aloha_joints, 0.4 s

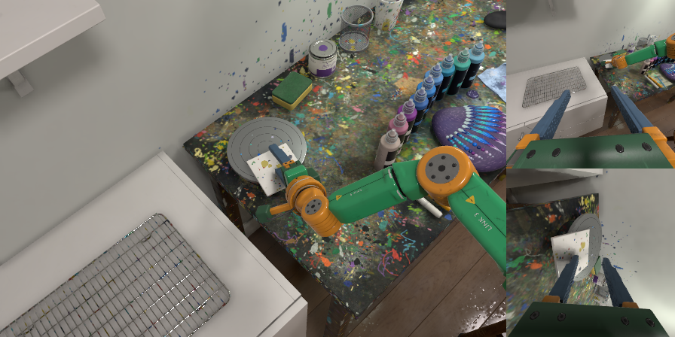R joints 80 70 -112 82 21 -65 -157, 420 -549 99, 37 -79 -48, 21 -43 88, 46. L joints 69 19 -34 128 -111 87 28, 353 -65 329, 40 -78 -48, -88 -47 3, 80. Torso joints 730. Camera 368 -42 868, 11 -53 -84, -99 -7 -9
[1.208, 0.339, -0.598, 2.236, -1.943, 1.513, 0.488, 1.00, 1.404, 1.230, -1.955, 1.433, 0.364, -1.140, -2.742, 0.58, 0.730]

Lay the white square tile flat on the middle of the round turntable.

[1.209, 0.335, -0.602, 2.230, -1.946, 1.511, 0.486, 1.00, 1.393, 1.212, -1.955, 1.385, 0.374, -1.106, -2.747, 0.58, 0.730]
